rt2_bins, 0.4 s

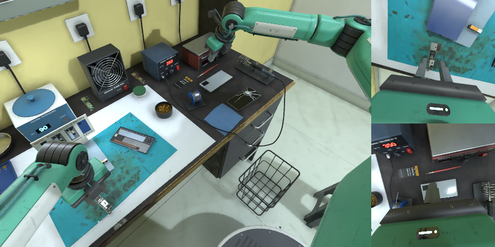R 693 -450 113, 37 -5 -93, -13 -99 0, 0. L 605 200 39, 0 0 -100, 6 -100 0, 32. Base. Camera 271 200 621, 42 -48 -77, -76 -65 -2

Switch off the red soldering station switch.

0 183 167 118 128 128 128 254 128 128 128 128 128 128 181 128 128 128
